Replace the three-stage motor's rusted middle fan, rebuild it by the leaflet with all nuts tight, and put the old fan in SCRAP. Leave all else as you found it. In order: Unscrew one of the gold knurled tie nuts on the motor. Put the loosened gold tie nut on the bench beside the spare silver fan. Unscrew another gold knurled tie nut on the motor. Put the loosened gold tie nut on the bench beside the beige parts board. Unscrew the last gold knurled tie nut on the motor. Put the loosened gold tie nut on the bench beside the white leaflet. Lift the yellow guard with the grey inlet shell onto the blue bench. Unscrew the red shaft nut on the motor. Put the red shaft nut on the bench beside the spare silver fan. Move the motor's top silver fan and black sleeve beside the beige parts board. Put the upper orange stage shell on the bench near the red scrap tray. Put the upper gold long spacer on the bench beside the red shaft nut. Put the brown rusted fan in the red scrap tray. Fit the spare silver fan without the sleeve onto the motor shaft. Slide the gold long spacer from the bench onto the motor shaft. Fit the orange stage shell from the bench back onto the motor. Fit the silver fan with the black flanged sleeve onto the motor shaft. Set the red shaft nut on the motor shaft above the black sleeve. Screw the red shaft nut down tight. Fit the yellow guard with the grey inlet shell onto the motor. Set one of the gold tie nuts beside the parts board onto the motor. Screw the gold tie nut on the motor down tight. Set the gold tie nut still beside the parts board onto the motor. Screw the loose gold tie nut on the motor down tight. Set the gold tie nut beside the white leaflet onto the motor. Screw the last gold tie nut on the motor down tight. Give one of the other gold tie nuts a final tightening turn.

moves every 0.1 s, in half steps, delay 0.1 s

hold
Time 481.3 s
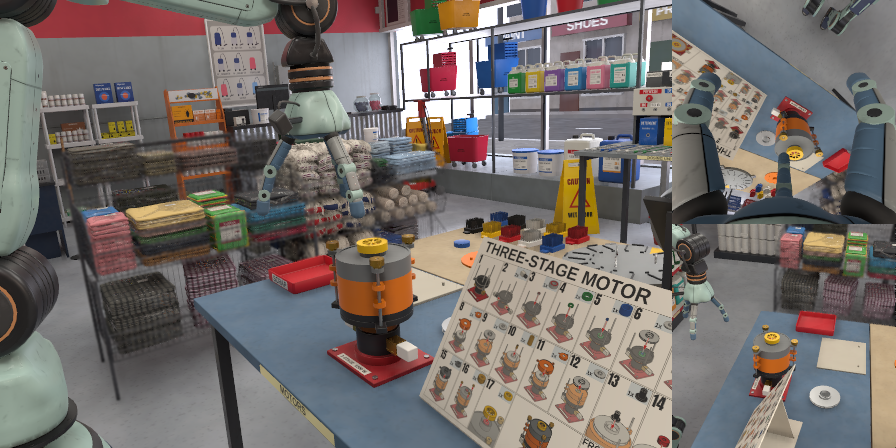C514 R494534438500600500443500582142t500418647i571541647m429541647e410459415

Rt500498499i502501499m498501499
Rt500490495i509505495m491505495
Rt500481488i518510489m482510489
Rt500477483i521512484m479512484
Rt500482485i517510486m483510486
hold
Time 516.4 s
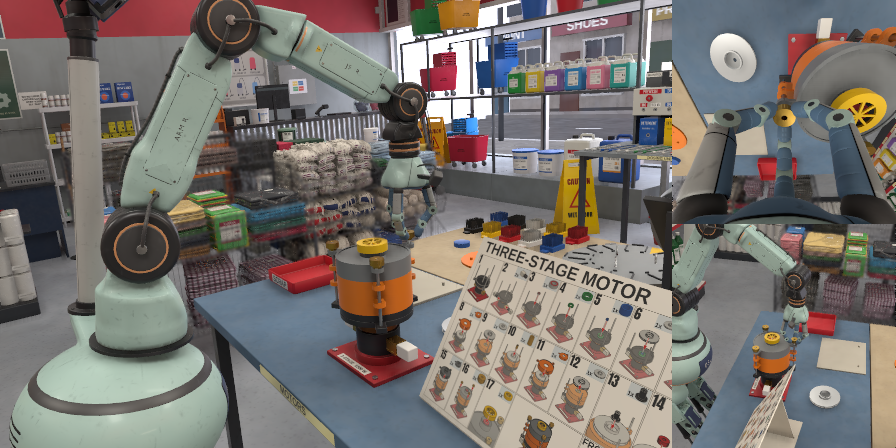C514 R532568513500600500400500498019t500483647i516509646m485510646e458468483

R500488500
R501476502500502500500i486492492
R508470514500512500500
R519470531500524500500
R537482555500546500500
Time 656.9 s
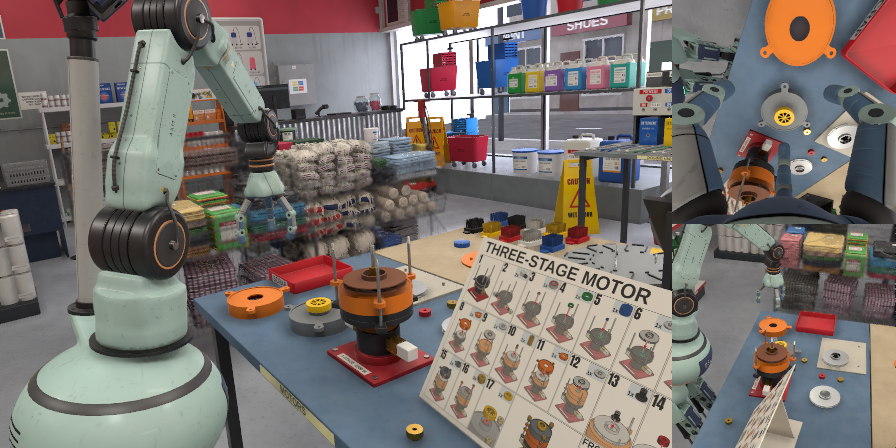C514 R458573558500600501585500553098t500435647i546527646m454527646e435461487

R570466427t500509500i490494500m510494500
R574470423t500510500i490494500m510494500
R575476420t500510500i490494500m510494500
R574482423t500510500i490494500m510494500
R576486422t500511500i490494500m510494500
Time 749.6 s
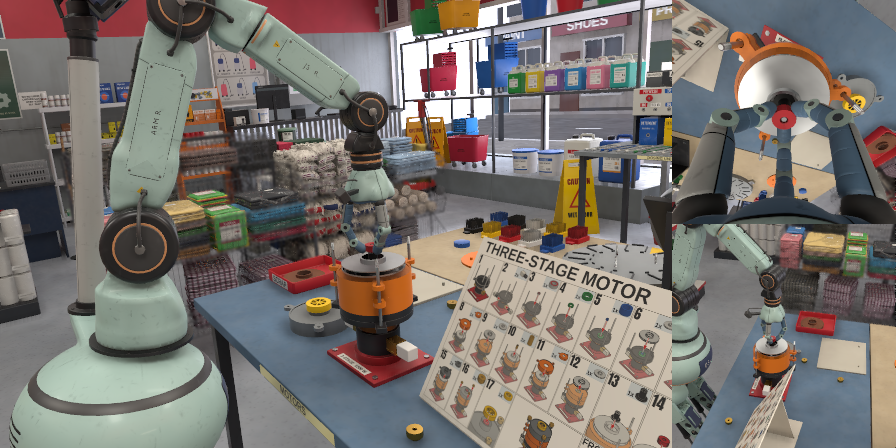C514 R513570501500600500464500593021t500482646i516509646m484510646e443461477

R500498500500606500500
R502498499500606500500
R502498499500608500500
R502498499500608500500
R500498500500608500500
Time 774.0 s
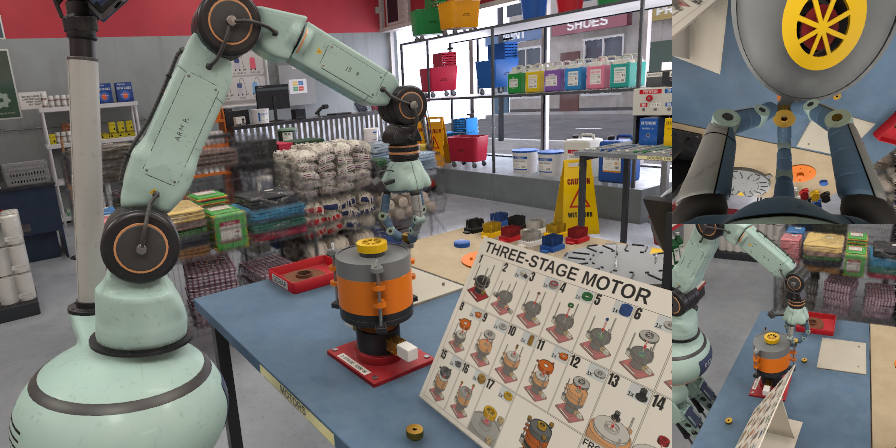C514 R532569513500600500477500597019t500483646i515509646m484510646e459469484

R500502500500618500500
R500502500500620500500
R500502500500618500500
R500502500501618502500
R500502500501618502500
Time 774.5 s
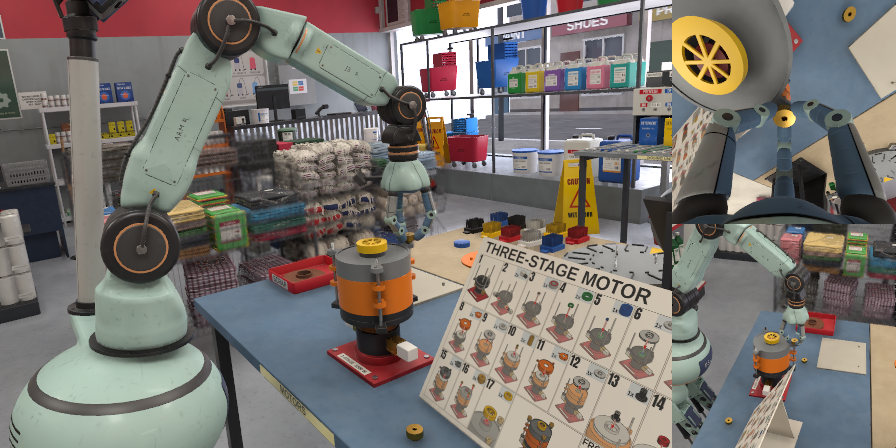C514 R532569513501600500578500563019t500483646i515508646m484510646e458468484

R500502500498618501500
R500502500498618501500
R502502499500618500500
R502502499500620500500
R500502500500618500500
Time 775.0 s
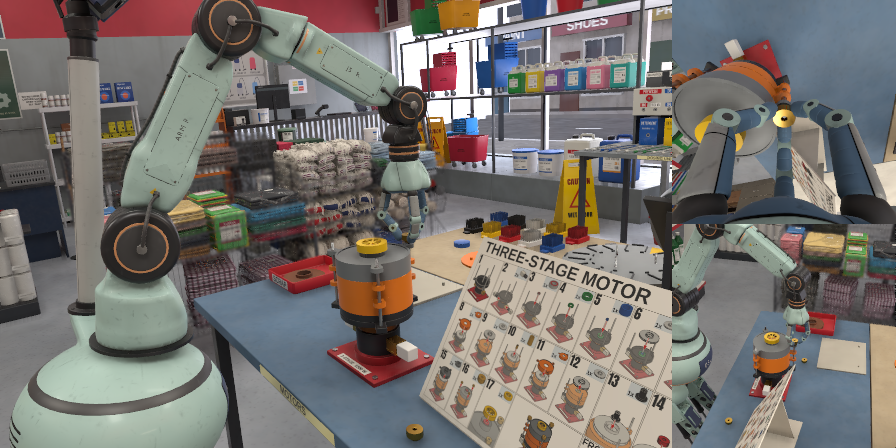C514 R532570513500600500591500458019t500483646i515508646m485510646e459469484

R500502500500618500500i479490488m518488489
R500502500498620501500
R500502500498618501500
R499502498500616500500
R499502498500614500500t500511495i484492492m514491492
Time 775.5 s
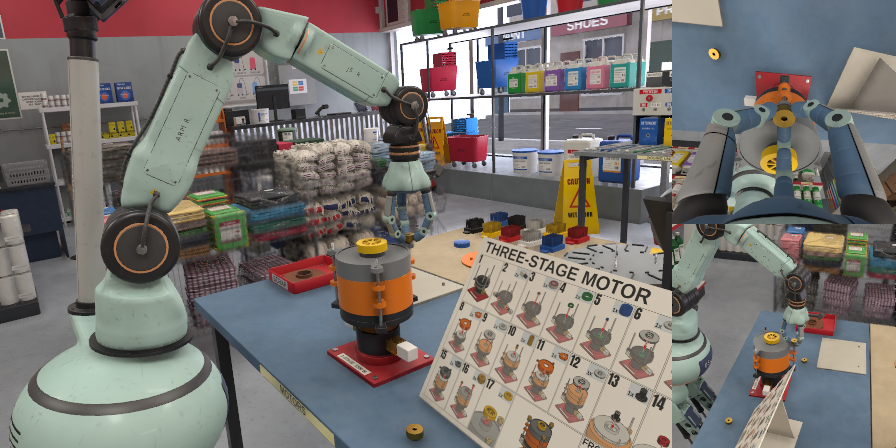C514 R532570513500600500501500400019t500483646i515509646m484509646e459469484

R500502500498600501500t500504499i495497498m505497498
R500502500498572501500t500499500i501500500m499501500
R500500500500512500500t500497500i503502500m498502500
R499500498500454500500t500495500i504503500m496502500
R500500500500414500500
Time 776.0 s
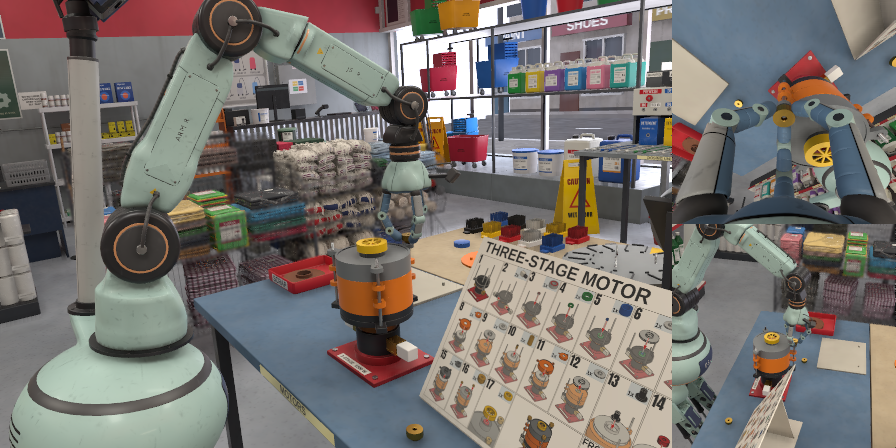C514 R532570513500600500437500423023t500481646i517510647m483510646e459469484

R500498500502392499500m498501500
R500498500502380499500i502501500
R500500500500380500500t500499500m499500500
R500502500500380500500
R500500500500384500500t500499500
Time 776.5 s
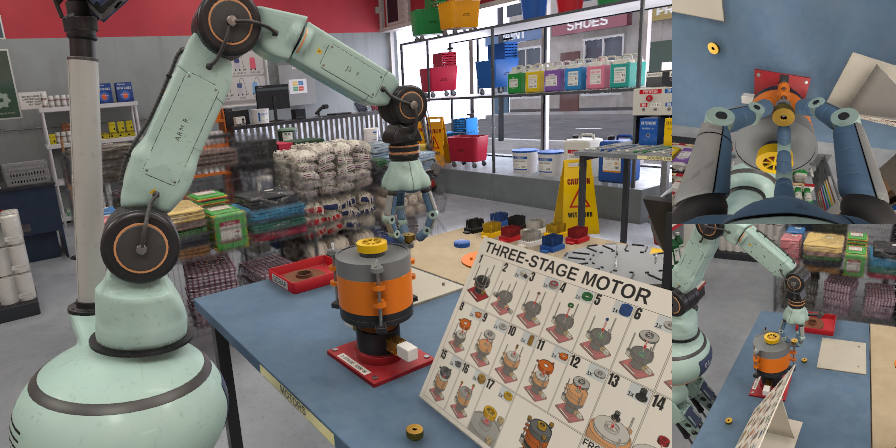C514 R532569513500600500539500408031t500477647i521512647m480512646e459469484

R500498500502382499500
R500500500500382500500
R500500500500380500500
R501500502501380502500
R500500500500382500500m500501500
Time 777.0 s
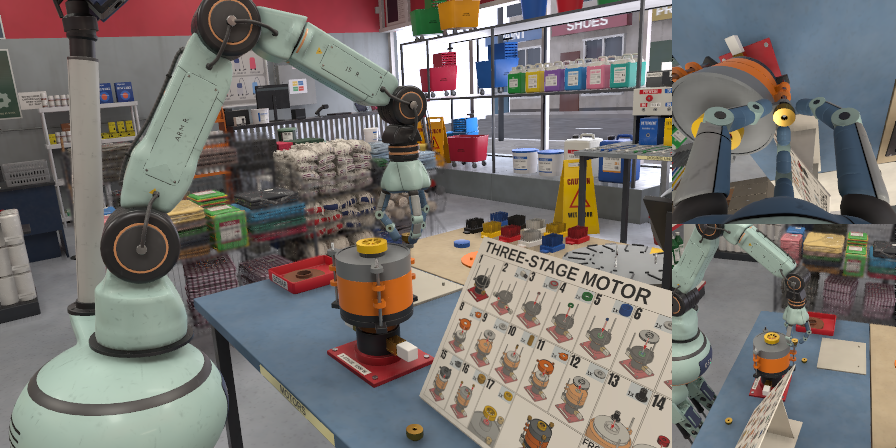C514 R532569513500600500600500496032t500476647i521512647m479512646e459469484

R500502500500384500500
R500500500500382500500
R500500500500382500500
R500500500500380500500
R500500500500382500500
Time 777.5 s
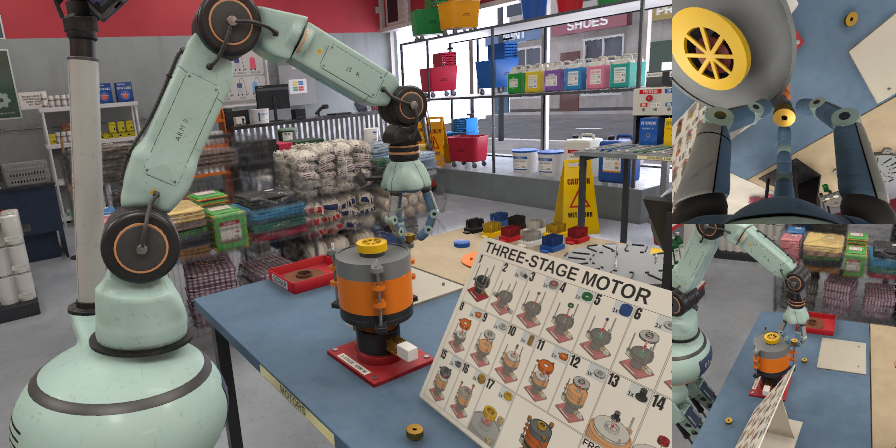C514 R532569513500600500557500582032t500476647i521512647m479513646e459469484

R500500500500382500500
R500500500500382500500
R500500500500382500500
R500500500500380500500
R500500500500382500500
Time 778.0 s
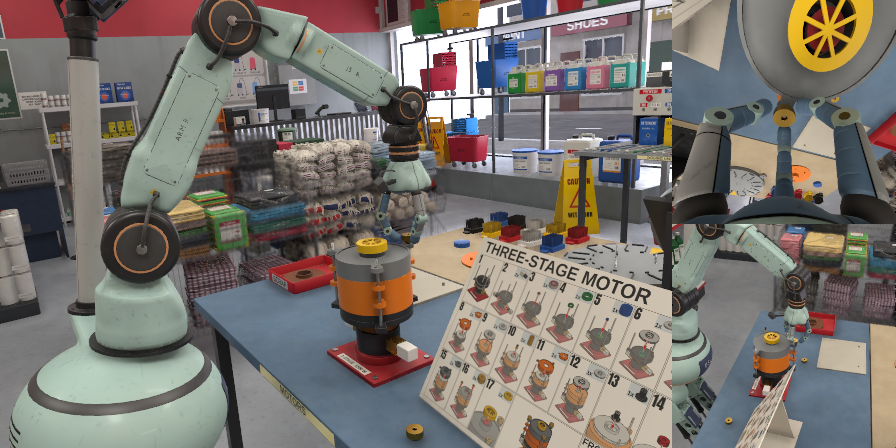C514 R532569513500600500451500587032t500476647i521512647m479513646e459469484

R500500500500386500500t500505500i495497500m503498500
R500500500500402500500
R500500500500424500500t500505500m503498500
R500500500500456500500t500505500i495497500m504498500
Rt500503500i495497500m504498500
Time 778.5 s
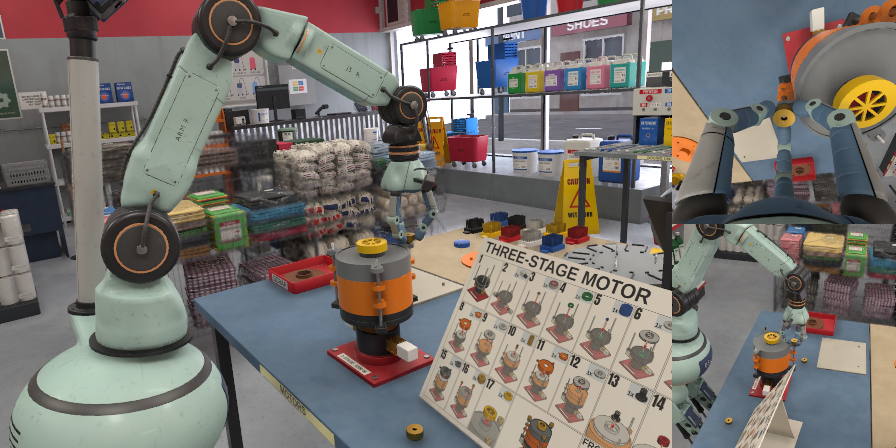C514 R532569513500600499401500511025t500480647i517510647m482511646e459469484

Rt500500499i500499499m501499500
Rt500506497i492494495m507496496
R500500500501504502500t500513494i484490490m514492492
R500500500500530500500t500515493i482489489m517490490
R500500500500560500500t500512495i485491492m513493493
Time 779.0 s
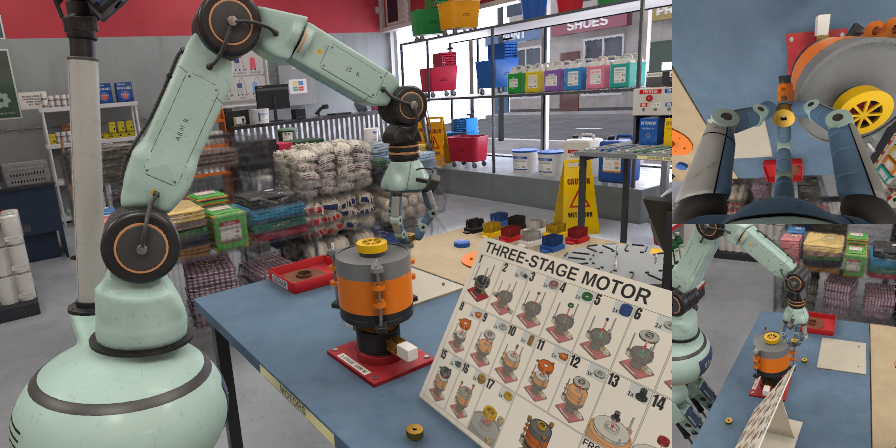C514 R532570513500600500400500505021t500482646i515509646m484509646e459469484

R498498501500588500500m512492493
R500498500500608500500i485492492
R500500500500616500500t500513494i483491491m514490492
R500500500500618500500t500514493i481490489m515489491
R500498500500620500500t500516492i479489488m517488490
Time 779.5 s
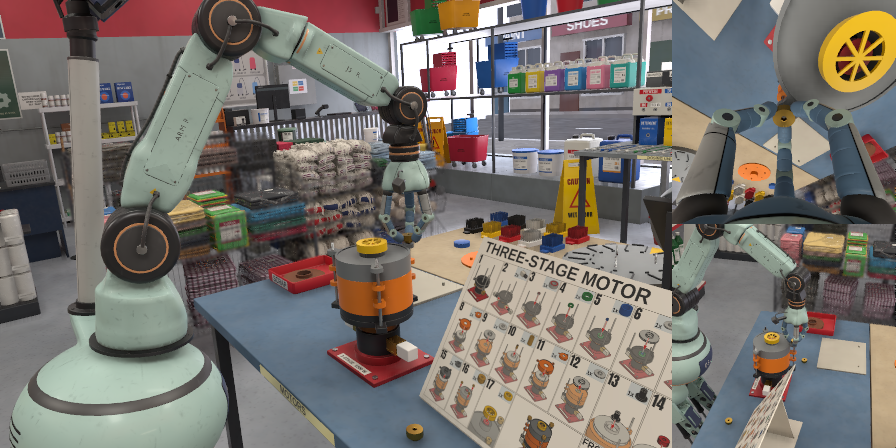C514 R532570513500600500437500578020t500482646i515508646m484510646e459469484

R500498500500620500500
R500500500500618500500
R500500500498620501500
R500498500498620501500
R502500499500618500500
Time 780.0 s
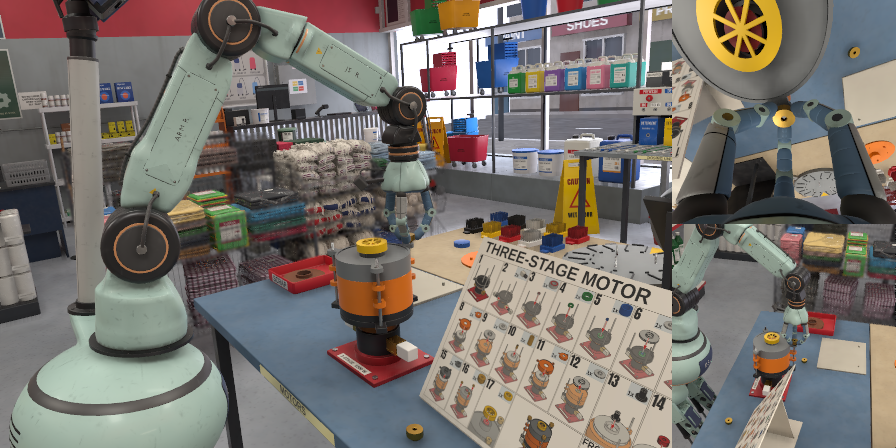C514 R532570513500600500543500590019t500483646i515509646m484510646e459469484

R502500499500618500500
R500498500500618500500
R500498500500618500500
R502500499500620500500
R502500499500618500500
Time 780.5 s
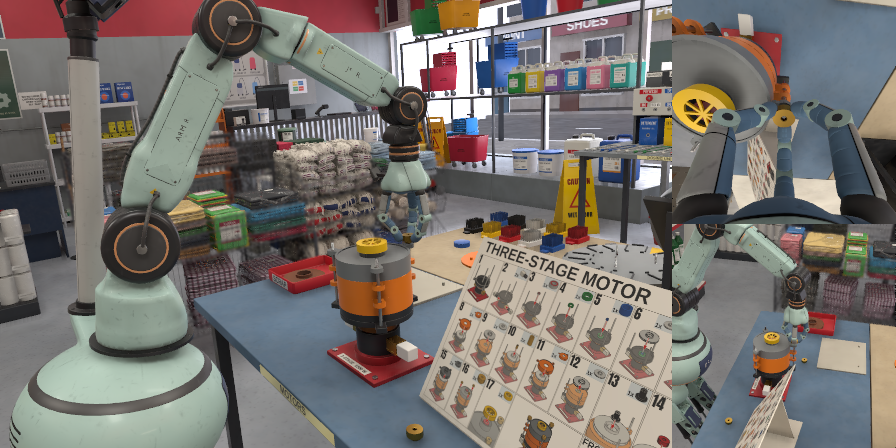C514 R532570513500600500600500490019t500483646i515509646m485510646e459469484

R499498498500620500500
R499498498500618500500
R499500498498618501500
R499500498498618501500
R500498500500620500500
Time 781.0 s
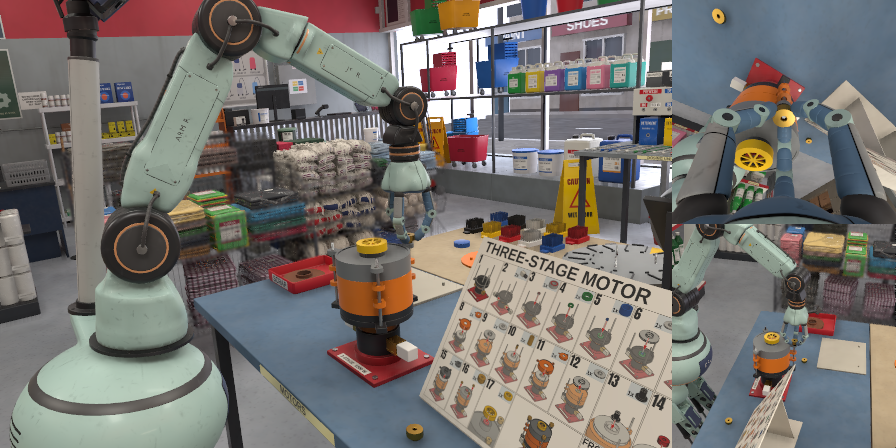C514 R532570513500600500535500406019t500483646i515508646m485510646e459469484

R499498498499620498500
R499500498498616501500t500512494i484492491m513490492
R500500500498600501500t500504498i494497498m505497498
R500498500500570500500t500499500i501500500m499501500
R498498501500512500500t500497500i503502500m498502500
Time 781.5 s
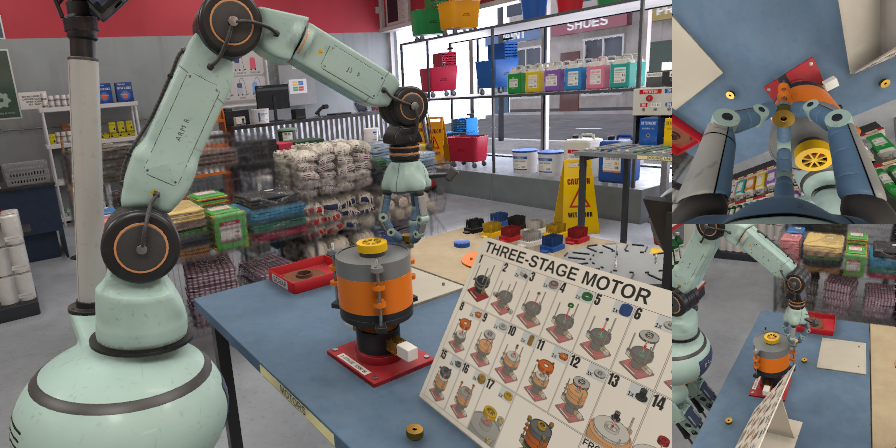C514 R532570513500600500439500421021t500482646i515509647m484510646e459469484

R500500500500454500500t500495500i504503500m496502500
R500500500500414500500
R500500500500392500500i503502500m498501500
R500500500502384499500m499500500
R500500500502382499500t500499500m499500500
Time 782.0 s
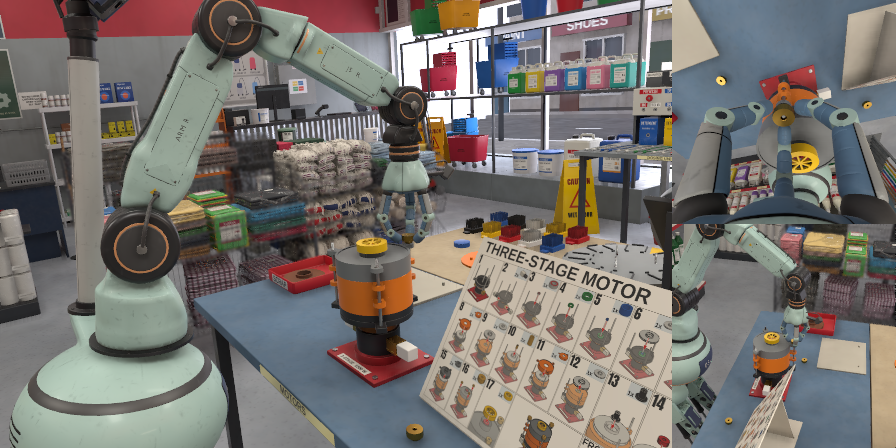C514 R532570513500600500496500400031t500476646i520512647m480512646e459469484

R500500500500380500500
R500500500500380500500
R500500500500382500500
R500500500500384500500
R500500500500382500500
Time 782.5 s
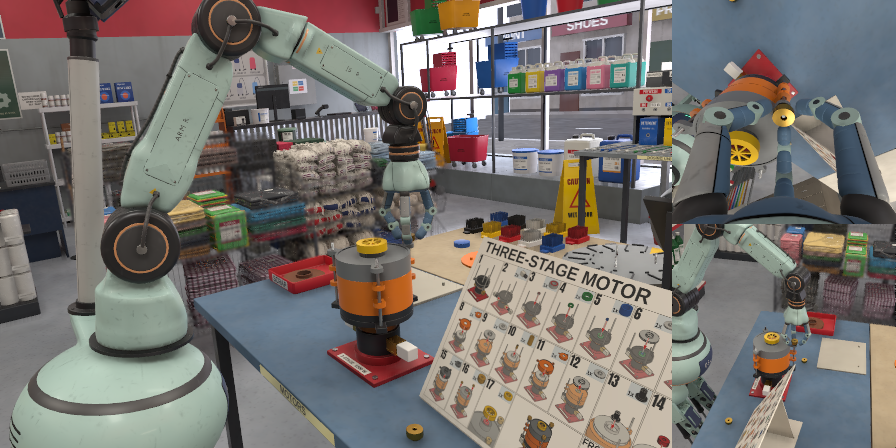C514 R532570513500600500588500453032t500476646i521512647m479512646e459469484

R500500500500382500500
R500500500500382500500
R500500500500382500500
R500500500500382500500
R500500500500380500500
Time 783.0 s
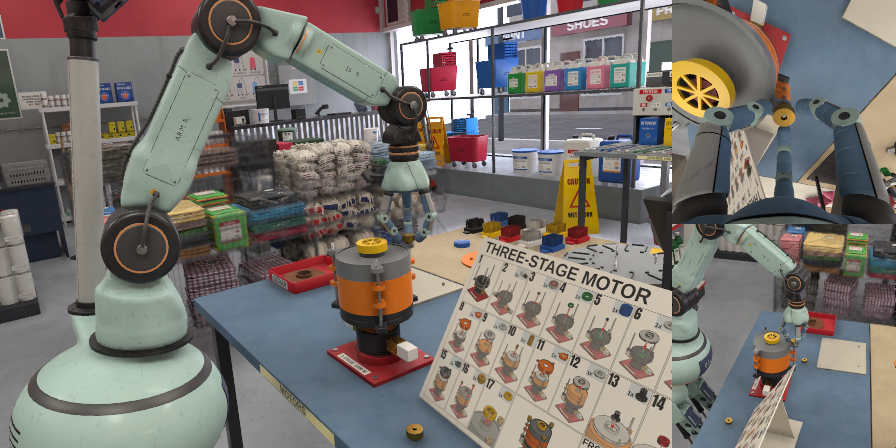C514 R532570513500600500581500558032t500476646i521512647m479512646e459469484

R500500500500380500500
R500500500500382500500
R500500500500382500500
R500500500500382500500
R500500500500382500500
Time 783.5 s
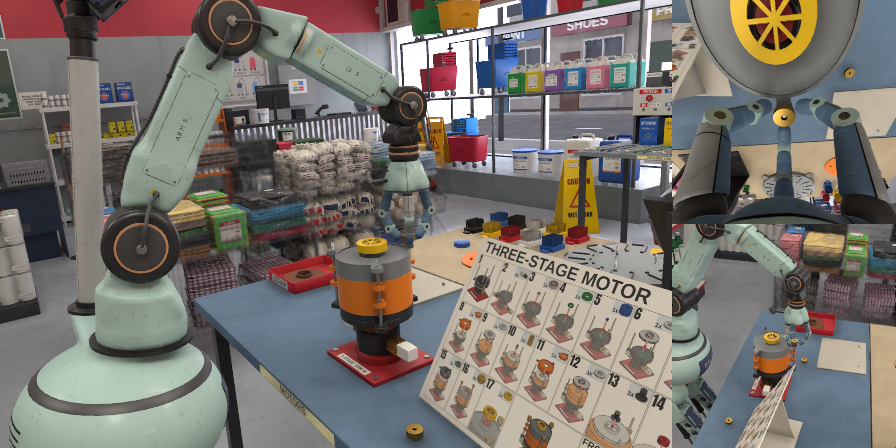C514 R532570513500600500494500600032t500476646i521512647m479512646e459469484

R500500500500382500500
R500500500500380500500
R500500500500384500500t500505500i495497500m503498500
R500500500502402499500
R500500500502424499500t500505500i495497500m503498500
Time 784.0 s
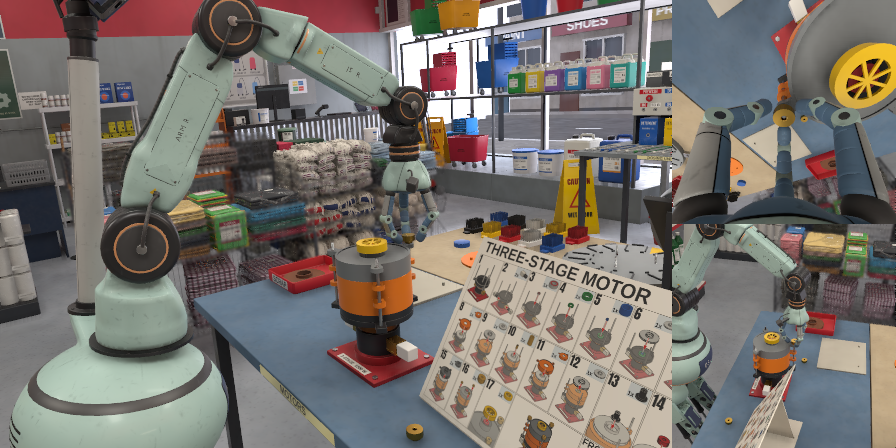C514 R532570513500600500408500539031t500476646i520512647m480512646e459469484

R500500500500458500500t500505500i495497499m503498500
R500500500500486500500t500503500i499499499m503498500
Rt500501500i498498499m501500500
R500500500500500500500t500507496i490494495m508496496
R500502500500504500500t500512494i484490491m514492492
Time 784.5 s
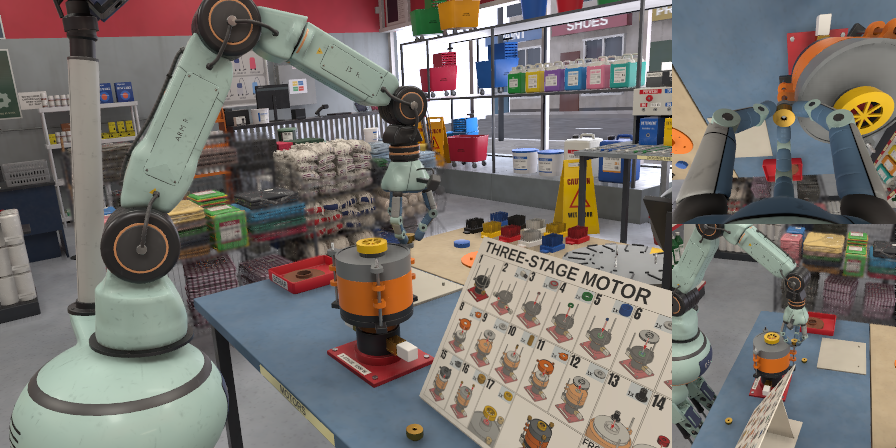C514 R532570513500600500400500504023t500481647i516510647m482510647e459469484

R500500500500530500500
R498500501500560500500i486491492
R498500501500590500500
R500500500498610501500m512492494
R500500500498616501500i484492492
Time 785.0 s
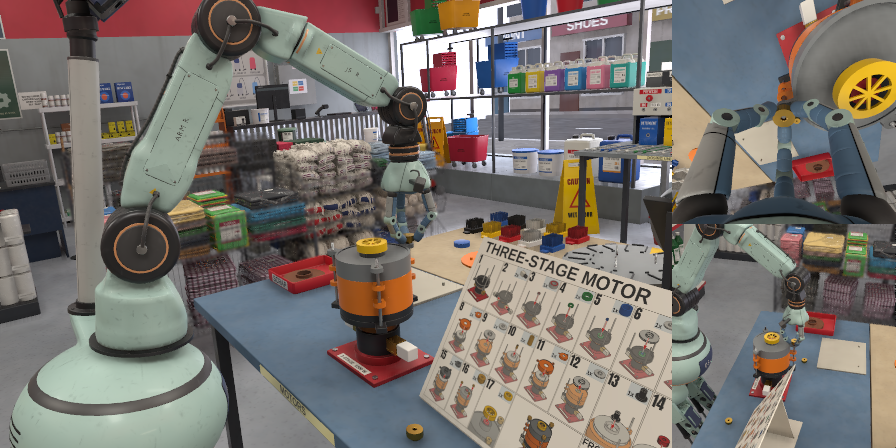C514 R532570513500600500415500553020t500482646i516508646m484510645e459469484

R500500500500618500500t500513494i482491490m515490492
R500500500500620500500t500515493i480490489m516489491
R500500500500620500500t500515492i479489488m517488490
R500500500500618500500
R500500500500618500500
